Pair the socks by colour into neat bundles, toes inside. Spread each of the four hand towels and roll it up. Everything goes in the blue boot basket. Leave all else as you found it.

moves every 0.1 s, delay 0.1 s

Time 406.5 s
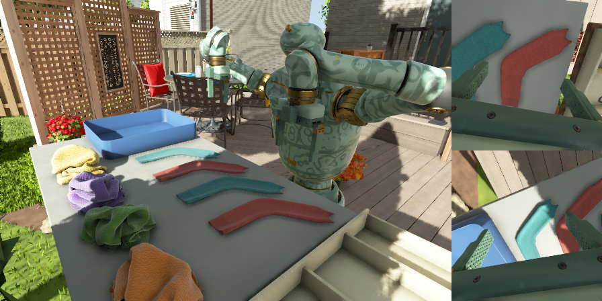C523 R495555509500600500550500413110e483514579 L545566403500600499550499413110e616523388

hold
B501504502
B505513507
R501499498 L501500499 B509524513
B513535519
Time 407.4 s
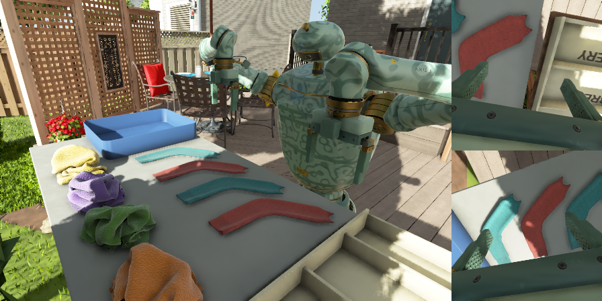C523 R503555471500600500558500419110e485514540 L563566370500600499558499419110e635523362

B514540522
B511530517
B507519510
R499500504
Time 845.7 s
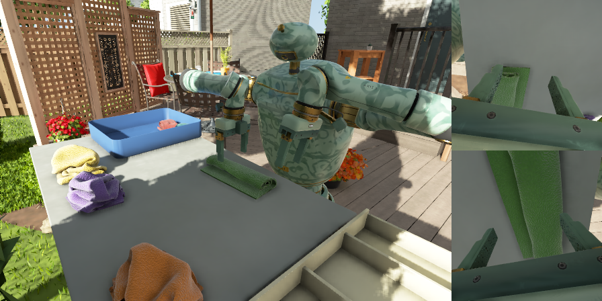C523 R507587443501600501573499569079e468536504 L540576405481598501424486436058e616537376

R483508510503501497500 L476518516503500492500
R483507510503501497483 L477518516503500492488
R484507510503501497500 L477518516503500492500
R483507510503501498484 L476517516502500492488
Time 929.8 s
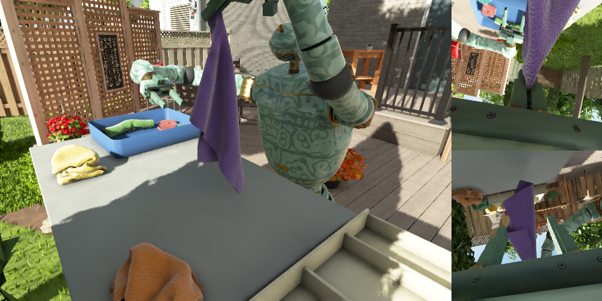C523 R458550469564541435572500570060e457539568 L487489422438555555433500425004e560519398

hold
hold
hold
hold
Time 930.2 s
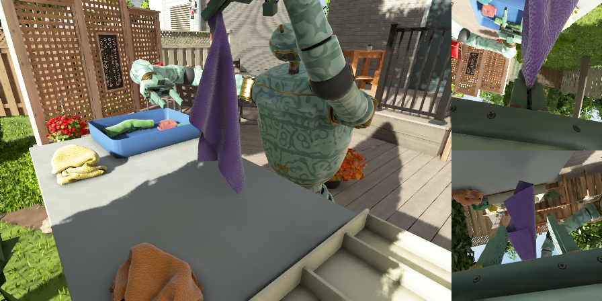C523 R458550469564541435572500570060e457539568 L487489422438555555433500425004e560519398

hold
hold
hold
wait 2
R502497496500502500497 L500499500499493500500
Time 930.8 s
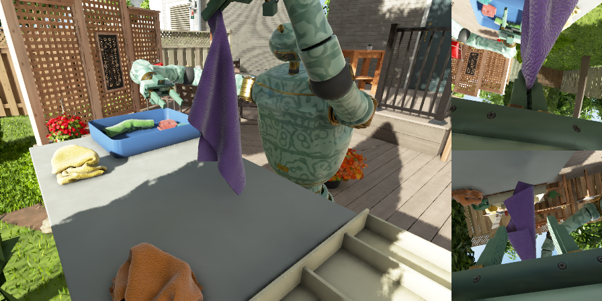C523 R458550469564541435572500570060e457539568 L487489422438555555433500425004e560519398

R504496493500505500500e500498500 L498500499499486500500e502507495
R505495492500506501500e502495504 L498499499500484500500
R504496492500506501497 L499499499500484500500
R504496491500506500500 L498500499500484500500
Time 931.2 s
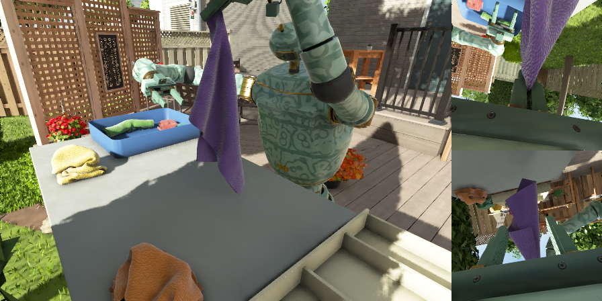C523 R459549466559541431576501565054e457537569 L486489421429556542449500414004e561521396

R504496491500506500500 L499499499500484500500
R504495492500506500500 L499499499500484500500
R504495492500506500496 L499499499500484500500
R504496492500506501500 L499499499500484500500
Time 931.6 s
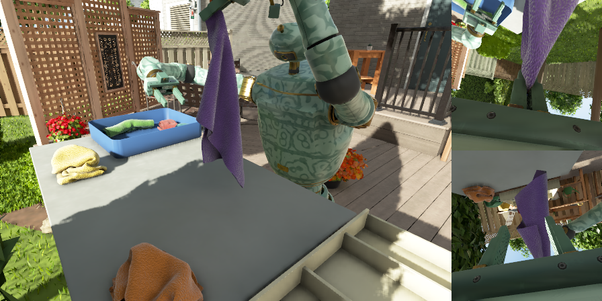C523 R461547462553541426582500558050e458536569 L485489420421556523472500404004e564520395

R504496492501506501500 L500500498500484500500
R505496491501505500500 L500500498500485500500
R506495490500505500500 L499499499500486500500
R506496490500505500500 L498499499500487500500
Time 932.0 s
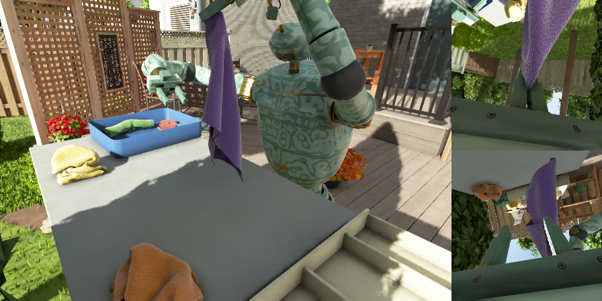C523 R463546458546543422586500551050e458534569 L485489419417556504495500400004e565517395

R506495490500505501497 L498499499500487500500
R506495490500505501500 L499499499500487500500
R506496490500505500500 L499499499500486500500
R506496490500505500500 L499499499500486500500
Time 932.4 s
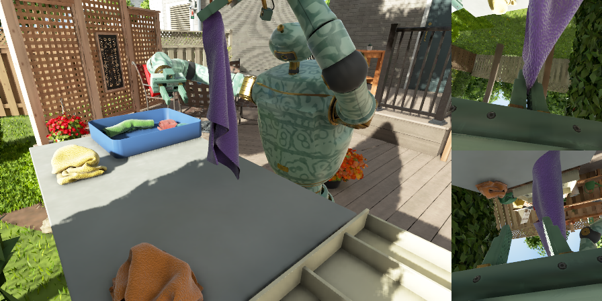C523 R465544453540543419590500544047e458532567 L484489419418556487515500401004e566513397

R505495490500505500500 L499499499500487500500
R506495490501505501500 L500499499500487500500
R506496490501505501497 L500499499500487500500
R505496490500505500500 L500499499500487500500e496492510
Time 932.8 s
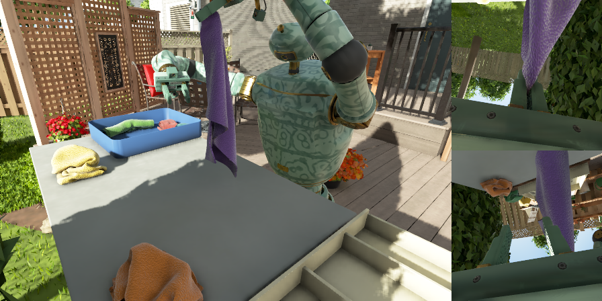C523 R467543448533544417593500537047e459528565 L483489418423556471535500406004e566508401

R506495491500504500500 L499499500500487500500
R504497495500503500500 L500499500500492500500
hold
hold
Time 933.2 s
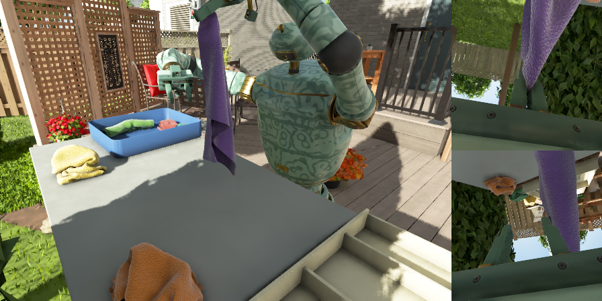C523 R469541445529544415595500532044e459526564 L482489418428556460548500412004e565506404

hold
hold
hold
hold
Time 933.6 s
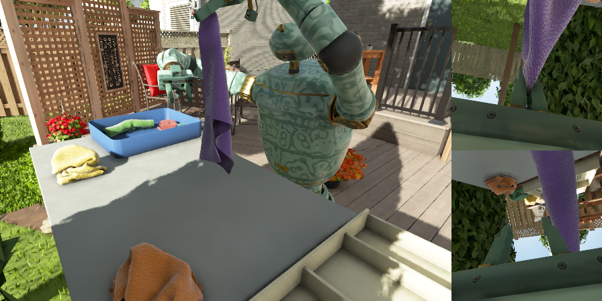C523 R469541445529544415595500532044e459526564 L483489418428556460548500412004e565506404

hold
hold
hold
hold
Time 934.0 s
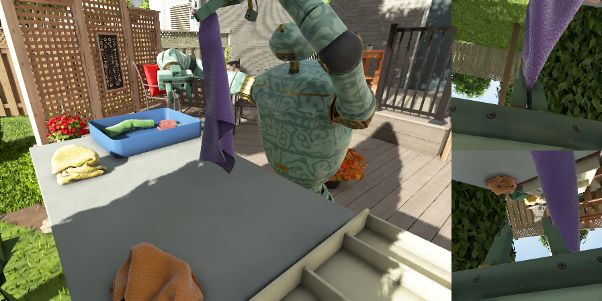C523 R469541445529544415595500532044e459526564 L483489418427556460548500412004e565506404

hold
hold
hold
hold
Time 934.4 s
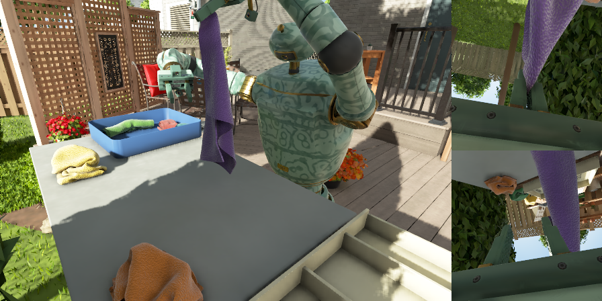C523 R469541445529544415595500532044e459526564 L483489418427556460548500412004e565506404

hold
hold
hold
hold
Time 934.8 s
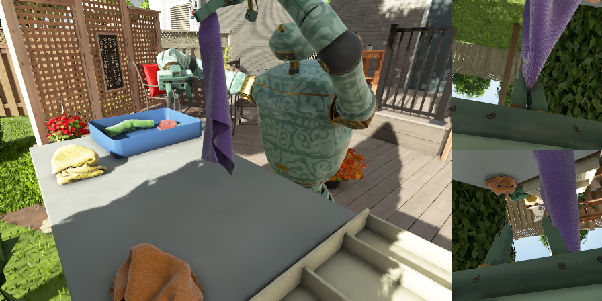C523 R469541445529544415595500532044e459526564 L483489418427556460548500412004e565506404

hold
hold
hold
hold
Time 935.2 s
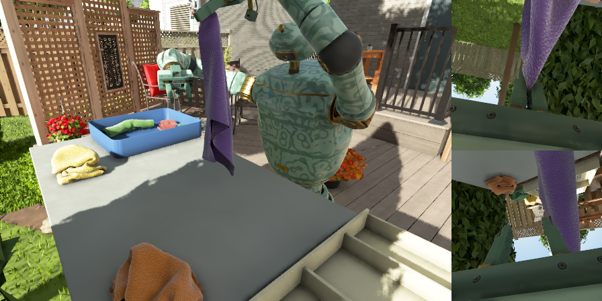C523 R469541445529544415595500532044e459526564 L483489418427556460548500412004e565506404

hold
hold
hold
hold
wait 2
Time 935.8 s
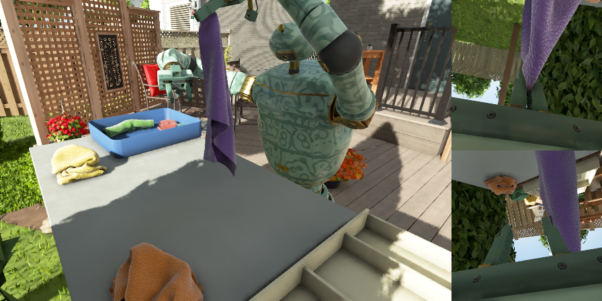C523 R469541445529544415595500532044e459526564 L483489418427556460548500412004e565506404

hold
hold
hold
hold
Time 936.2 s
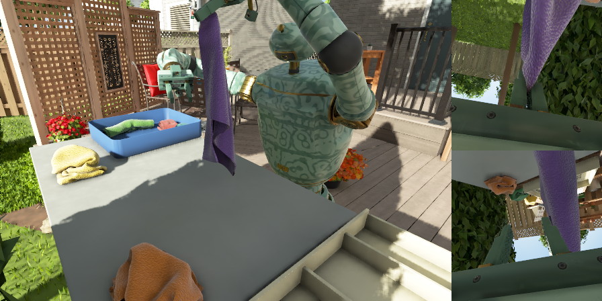C523 R469541445529544415595500532044e459526564 L483489418427556460548500412004e565506404

hold
hold
hold
hold
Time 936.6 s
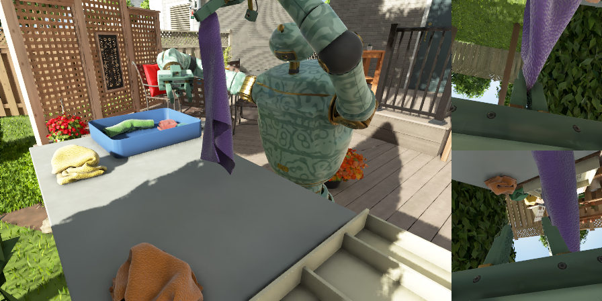C523 R469541445529544415595500532044e459526564 L483489418427556460548500412004e565506404

hold
hold
hold
hold
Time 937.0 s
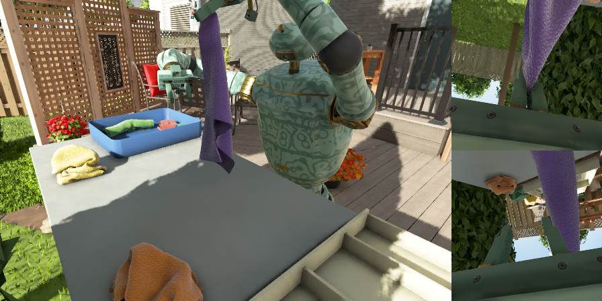C523 R469541445529544415595500532044e459526564 L483489418427556460548500412004e565506404

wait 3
R501500498
R505505490499500500500
R510511481499500500497
R512513476498500500500
R512513476
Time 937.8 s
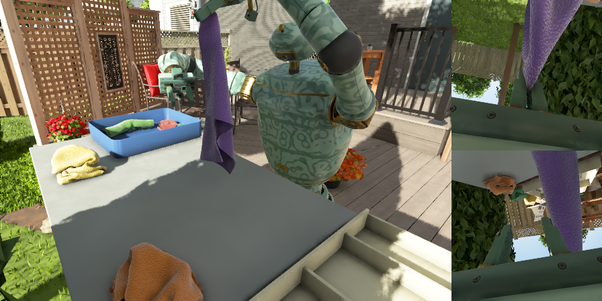C523 R472545439529543415595500532041e458526557 L483489418428556460548500412004e565506404

R511513477498500500500
R511512477
R512510479
R513506481
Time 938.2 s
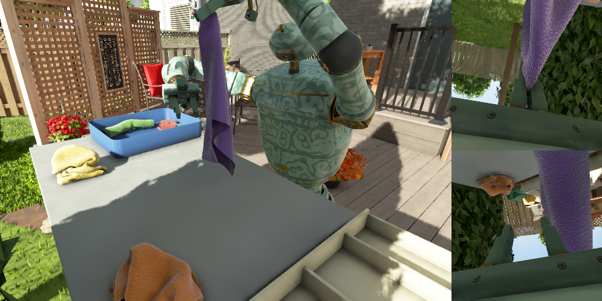C523 R477550429530541414595500533041e457526547 L482489418428556460548500412004e565506404

R513505481
R512504482
R512502489
R511500497
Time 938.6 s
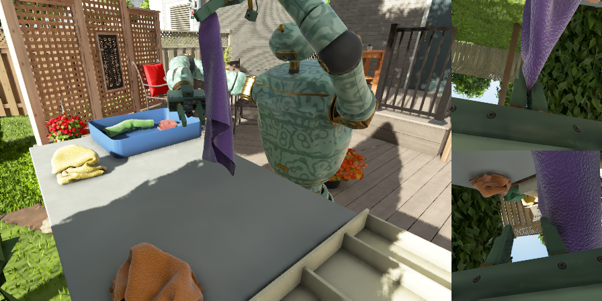C523 R482553421529541414595500532041e459523539 L483489418428556460548500412004e565506404

R512499500
R512499500499500500500
R511498501
R511498503e506486501
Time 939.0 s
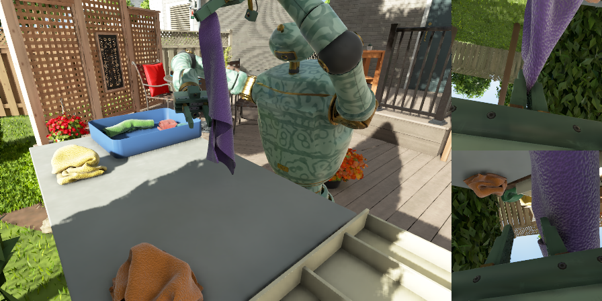C523 R487553420529540413595500532041e460520539 L483489418427556460548500412004e565506404

R511498504e507485500
R511499505e507486501
R510499504
R510498504
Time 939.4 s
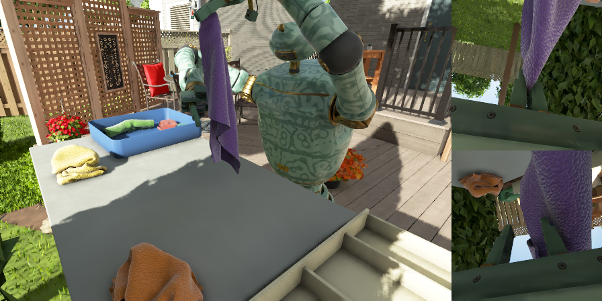C523 R491553422529540413595500532041e463513539 L483489418428556460548500412004e565506404

hold
hold
hold
hold
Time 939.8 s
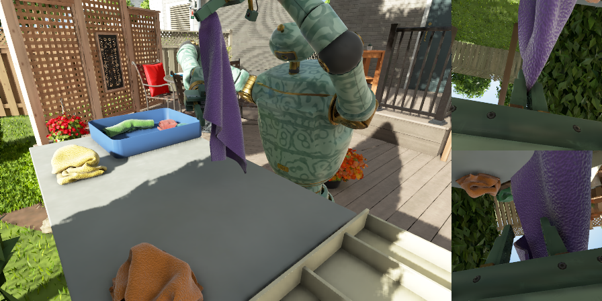C523 R493552423529541413595500532041e464512539 L483489418427556460548500412004e565506404

hold
hold
hold
hold
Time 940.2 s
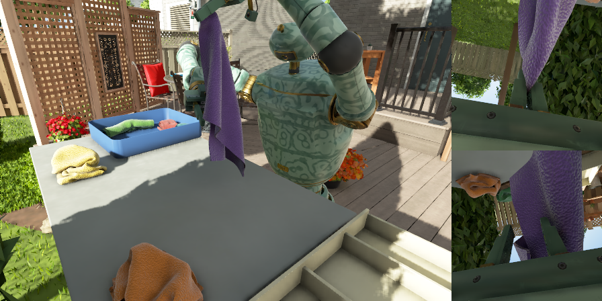C523 R493552423529541413595500532041e464512539 L483489418427556460548500412004e565506404

hold
hold
hold
hold
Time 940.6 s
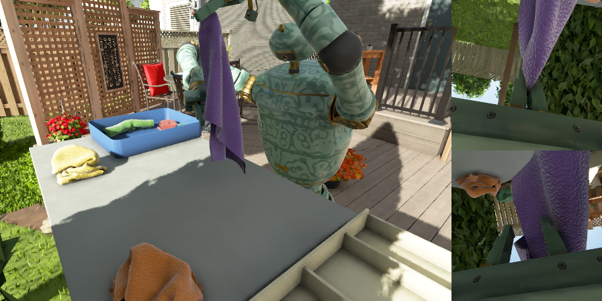C523 R493552423529541413595500532041e464512539 L483489418427556460548500412004e565506404

hold
hold
hold
hold
